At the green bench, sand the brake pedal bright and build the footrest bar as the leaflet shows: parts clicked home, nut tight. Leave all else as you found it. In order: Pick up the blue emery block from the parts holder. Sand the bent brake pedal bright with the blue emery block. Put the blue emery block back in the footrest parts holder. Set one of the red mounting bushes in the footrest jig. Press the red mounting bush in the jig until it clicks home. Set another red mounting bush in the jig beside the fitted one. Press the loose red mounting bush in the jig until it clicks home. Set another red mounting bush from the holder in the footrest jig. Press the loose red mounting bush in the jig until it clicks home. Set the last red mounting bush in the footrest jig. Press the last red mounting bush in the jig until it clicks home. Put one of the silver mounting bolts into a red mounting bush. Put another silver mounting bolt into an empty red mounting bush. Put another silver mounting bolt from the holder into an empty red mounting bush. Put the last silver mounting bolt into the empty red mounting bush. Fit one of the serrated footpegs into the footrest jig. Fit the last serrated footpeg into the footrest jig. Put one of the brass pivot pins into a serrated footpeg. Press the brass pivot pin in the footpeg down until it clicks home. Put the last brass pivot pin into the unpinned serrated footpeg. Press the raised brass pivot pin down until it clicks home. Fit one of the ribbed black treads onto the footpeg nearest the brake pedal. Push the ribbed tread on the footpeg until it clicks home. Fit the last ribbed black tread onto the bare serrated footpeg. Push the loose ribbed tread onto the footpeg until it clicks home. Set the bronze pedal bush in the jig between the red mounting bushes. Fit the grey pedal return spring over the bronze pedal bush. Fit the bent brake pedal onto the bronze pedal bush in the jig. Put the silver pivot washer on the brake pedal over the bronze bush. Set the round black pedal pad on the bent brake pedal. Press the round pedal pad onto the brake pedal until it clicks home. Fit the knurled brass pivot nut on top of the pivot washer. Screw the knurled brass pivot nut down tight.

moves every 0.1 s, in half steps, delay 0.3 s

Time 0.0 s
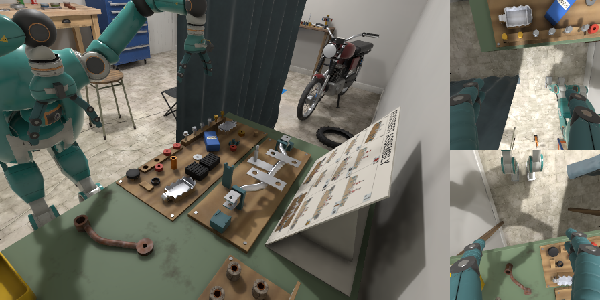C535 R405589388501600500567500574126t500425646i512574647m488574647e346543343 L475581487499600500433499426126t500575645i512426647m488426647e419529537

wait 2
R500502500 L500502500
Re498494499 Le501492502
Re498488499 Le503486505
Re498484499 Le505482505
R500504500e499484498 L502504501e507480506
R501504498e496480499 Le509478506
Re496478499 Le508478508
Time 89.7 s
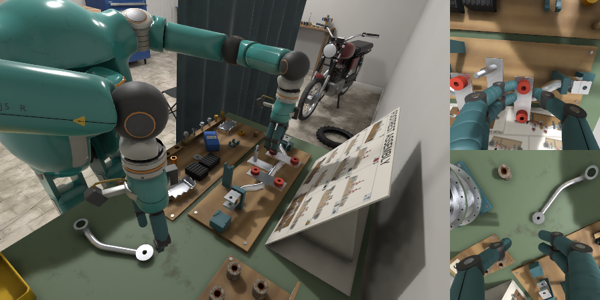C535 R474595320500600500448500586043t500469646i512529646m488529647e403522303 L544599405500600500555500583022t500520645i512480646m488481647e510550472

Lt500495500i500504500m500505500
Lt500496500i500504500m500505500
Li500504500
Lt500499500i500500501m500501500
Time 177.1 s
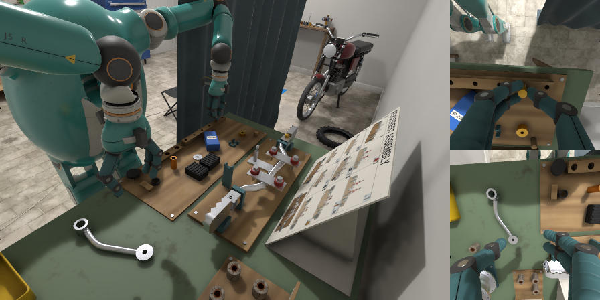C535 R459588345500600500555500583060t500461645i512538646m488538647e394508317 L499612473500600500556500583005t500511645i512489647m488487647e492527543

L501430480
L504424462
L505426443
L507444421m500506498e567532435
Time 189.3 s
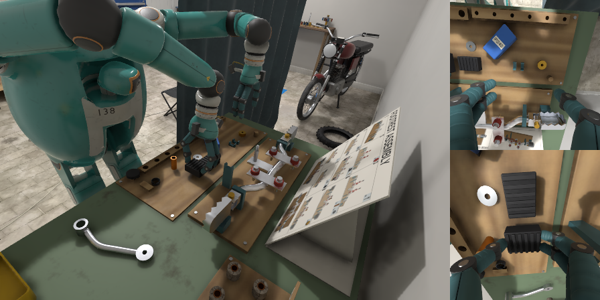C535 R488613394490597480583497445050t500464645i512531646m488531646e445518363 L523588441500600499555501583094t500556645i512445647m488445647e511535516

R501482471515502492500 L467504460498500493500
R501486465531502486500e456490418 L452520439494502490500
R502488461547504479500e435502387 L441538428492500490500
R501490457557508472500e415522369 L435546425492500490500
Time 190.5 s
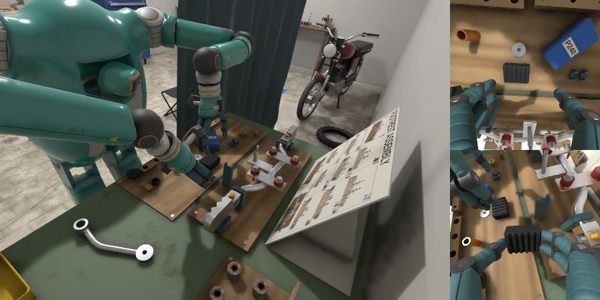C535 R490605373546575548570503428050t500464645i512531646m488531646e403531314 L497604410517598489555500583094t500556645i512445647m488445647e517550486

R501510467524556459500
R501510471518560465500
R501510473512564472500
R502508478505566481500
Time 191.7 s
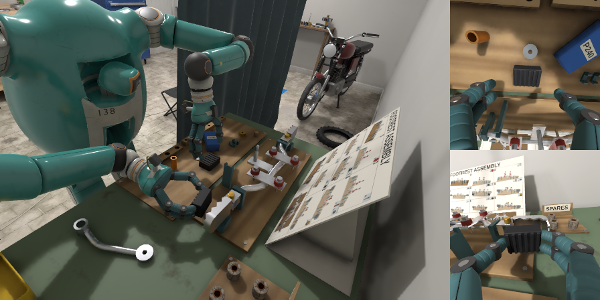C535 R490610354589519458456507410050t500464645i512531646m488531646e405568319 L494606407518598488555500583094t500556645i512445647m488445647e517552482

R502498501500500500500
R502498501
hold
hold
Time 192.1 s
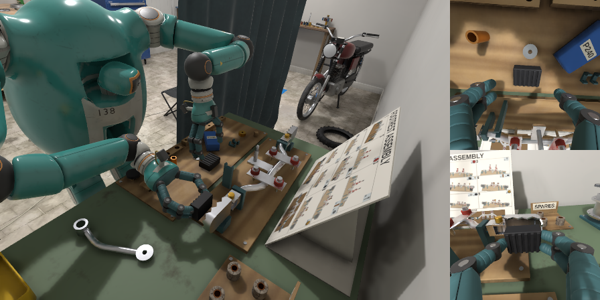C535 R490610353581522446445502417050t500464645i512531646m488531646e408573323 L494606407518598488555500583094t500556645i512445647m488445647e516551482

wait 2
R512500503501504498500e504516509
R521500506499506496500e509526519
R521500499e505522514
R516498494501502498500e497514505
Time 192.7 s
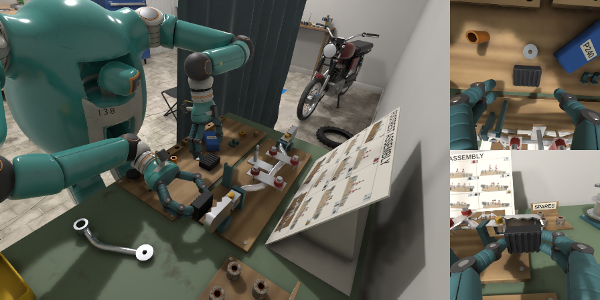C535 R490610353581523446445502417050t500464645i512531646m488531646e408573323 L494606407518598488555500583094t500556645i512445647m488445647e516551482

R510502492e491514504
R507502496e491514504
R505506497e491516504
R504504499e491516504
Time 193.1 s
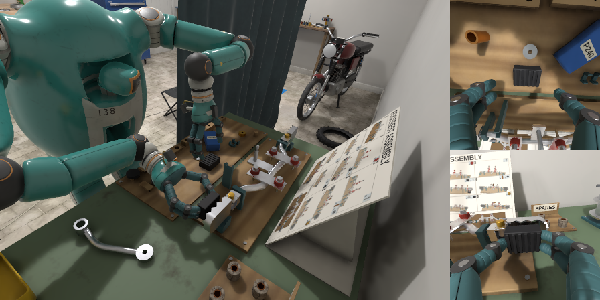C535 R495610353580521444442503419050t500464645i512531646m488531646e408578326 L494606407518598488555500583094t500556645i512445647m488445647e516551482

R505502497e491514502
R508502494e491512502
R508502494500498500500e489510501
R508502494e488508499
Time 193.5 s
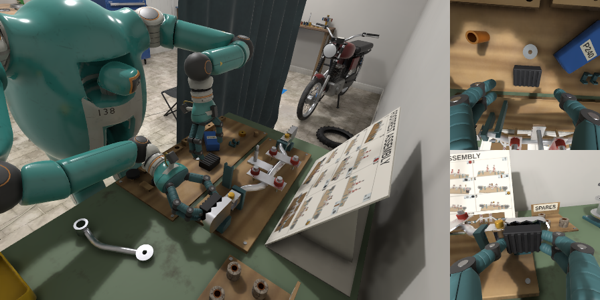C535 R496610352580521444442503419052t500463645i512531646m488531646e406581327 L494606407518598488555500583094t500556645i512445647m488445647e516551482

R506502493500496500500e493504496
R508502492e495498495
R508502492500496500500
R508502492
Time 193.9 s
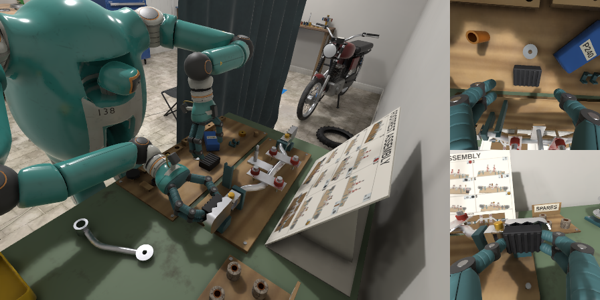C535 R497610351580521444442503418052t500462645i512531646m488531646e404583327 L494606407518598488555500583094t500556645i512445647m488445647e516551482

hold
hold
R505504495
R503506497
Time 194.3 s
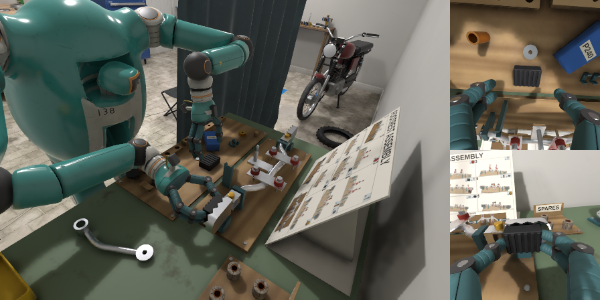C535 R497610351582521447445503417052t500462644i512532646m488532646e403582326 L494606407518598488555500583094t500556645i512445647m488445647e516551482

R502504494
R502500494
R503498495
R505498497
R504500499
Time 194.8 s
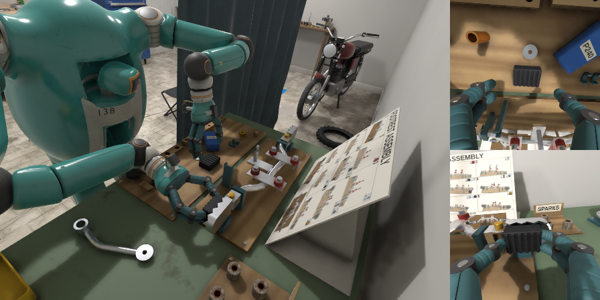C535 R497610351582521447445503416052t500462644i512532646m488532646e403582326 L494606407518598488555500583094t500556645i512445647m488445647e516551482

R504502499
hold
R503502497
R506502493
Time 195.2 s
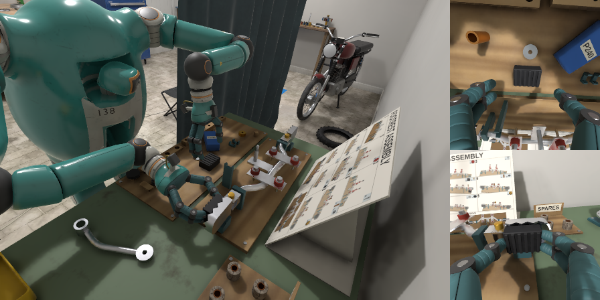C535 R497610351582521447445503417052t500462644i512532646m488532646e403583326 L494606407518598488555500583094t500556645i512445647m488445647e516551482

R508502492
hold
hold
hold
R505506495
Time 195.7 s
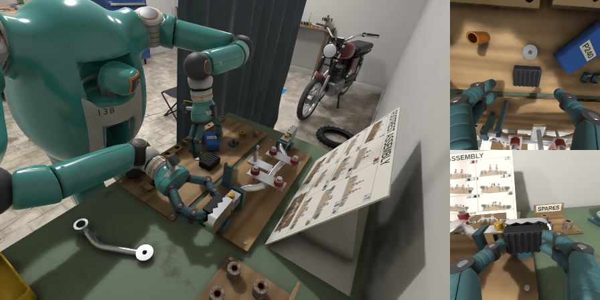C535 R497610351582521447445503416052t500462644i512532646m488532646e403583326 L494606407518598488555500583094t500556645i512445647m488445647e516551482

R503508497
R502504494
R500500492
R502498494
R505494497
R506498500
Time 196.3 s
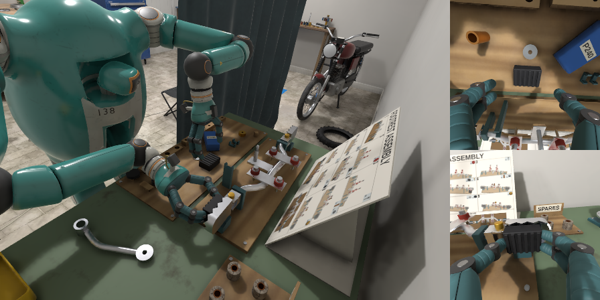C535 R497610351582520447445503416052t500462644i512532646m488532646e403583326 L494606407518598488555500583094t500556645i512445647m488445647e516551482

R506502502
R504502499
R503502495
R506502493
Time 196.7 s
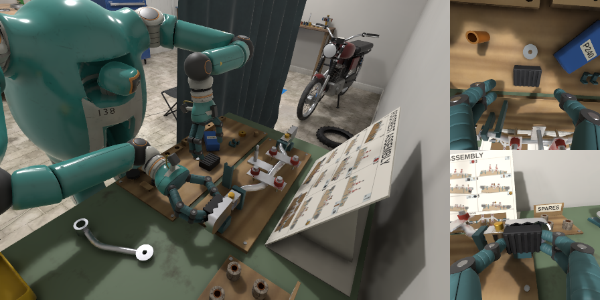C535 R497610351582521447445503417052t500462644i512532646m488532646e403583326 L494606407518598488555500583094t500556645i512445647m488445647e516551482

R508502492
hold
hold
R498502501500506500500
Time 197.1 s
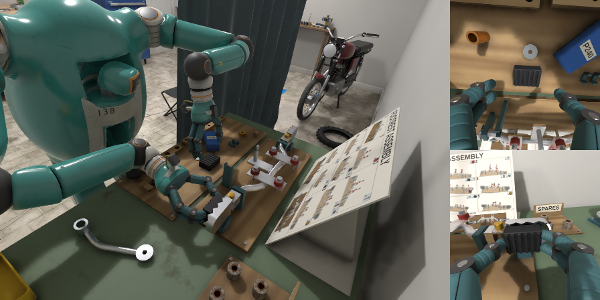C535 R497610351582521447445503416052t500462644i512532646m488532646e403583326 L494606407518598488555500583094t500556645i512445647m488445647e516551482

R487502511500508500500
R481498516e494524513
R479496515e487524511
R482496514e487520509
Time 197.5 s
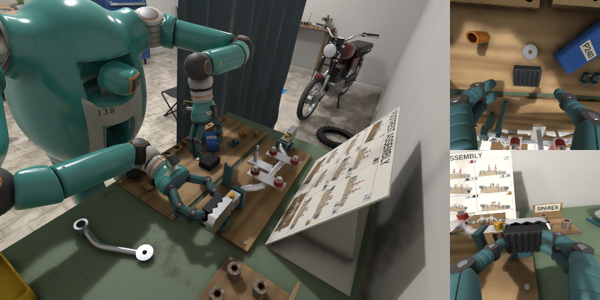C535 R497610351581521445443503418052t500462644i512532646m488532646e403583326 L494606407518598488555500583094t500556645i512445647m488445647e516551482

R487494511e490516508
R492498506e493512504
hold
hold
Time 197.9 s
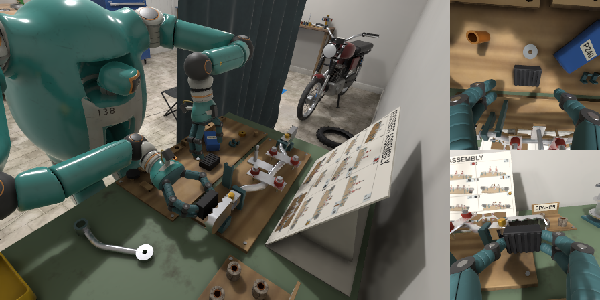C535 R493610354580521444442503418052t500462644i512532646m488532646e401588328 L494606407518598488555500583094t500556645i512445647m488445647e516551482

hold
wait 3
R505500491500496500500
R509500482500490500500
R513500483
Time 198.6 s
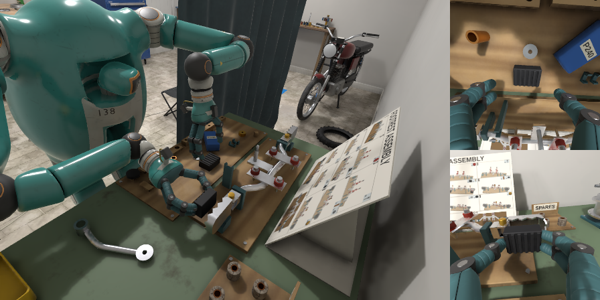C535 R492609354580521444442503418052t500462644i512532646m488532646e400589329 L494606407518598488555500583094t500556645i512445647m488445647e517551482

R513500489
R512502493
R507504496
R505504497
